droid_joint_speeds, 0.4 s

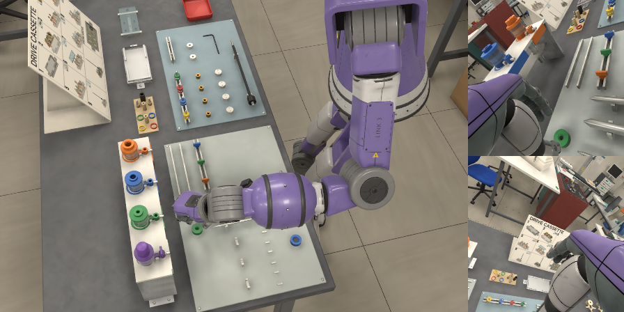R joints 120 24 -78 123 -100 102 -84, 355 3 480, 0 0 -100, 100 0 0, 96, tips 15 -12 123, 21 106 124, 4 106 125, -13 107 122. L joints -5 33 19 96 60 -63 -43, 344 392 58, 0 0 -100, -90 43 0, 37, tips 15 -20 124, 23 -73 125, 6 -73 126, -10 -40 66. Torso joints 532. Base. Camera 191 944 1141, 6 -57 -82, -99 -11 0

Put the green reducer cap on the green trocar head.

[0.00, 0.00, 0.00, 0.00, 0.00, 0.00, 0.00, 0.00, 0.000, 0.000, 0.000, 0.000, 0.000, 0.000, 0.000, 0.000, 0.000, 0.000, 0.000, 0.000, 0.02, -0.02, -0.03, -0.10, 0.01, 0.06, -0.08, 0.61, 0.000, 0.000, 0.000, 0.000, 0.000, 0.000, 0.000, 0.000, 0.000, 0.000, 0.000, 0.000, 0.000, 0.000, 0.000, 0.000]
